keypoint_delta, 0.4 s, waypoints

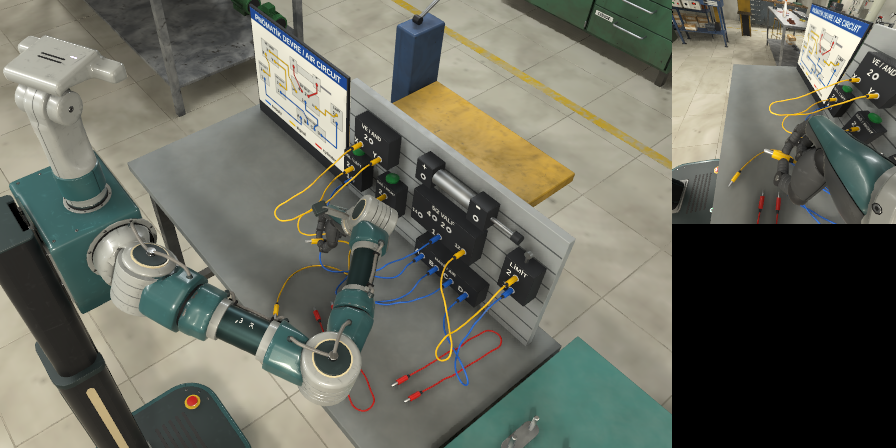R -36 1061 902, -43 90 -10, -13 5 99, 0, tips 17 35 106, 19 56 108, 6 46 63, -10 43 56, -22 42 51. Base. Camera 1277, 0 74 67, 100 0 0

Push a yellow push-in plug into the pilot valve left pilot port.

R544510486494501561513501550t503519488i504483488m500500500r500500499l501500500 B500500500
